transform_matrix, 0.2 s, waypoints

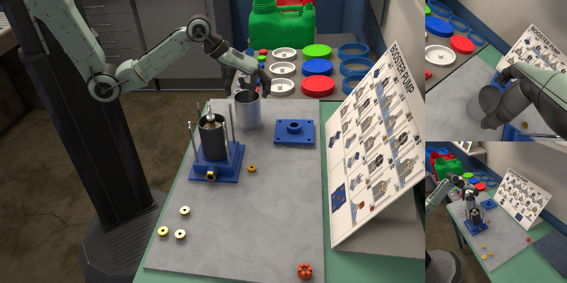R 301 477 941, 0 0 -100, 64 77 0, 102, tips 19 -5 149, 31 117 150, 9 116 150, -13 48 79. Base. Camera 1186 -53 1548, -73 31 -61, 48 87 -13
matrix: -0.768 0.640 -0.005 0.301 0.640 0.768 -0.001 0.477 0.003 -0.004 -1.000 0.941; gripper: 0.102; thumb: 0.019 -0.005 0.149; index: 0.031 0.117 0.150; middle: 0.009 0.116 0.150; ring: -0.013 0.048 0.079
base: 0.000 0.000 0.000

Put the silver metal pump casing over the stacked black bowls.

matrix: -0.769 0.639 0.003 0.301 0.639 0.769 -0.001 0.477 -0.003 0.001 -1.000 0.911; thumb: 0.019 -0.004 0.149; index: 0.030 0.116 0.150; ring: -0.013 0.049 0.079
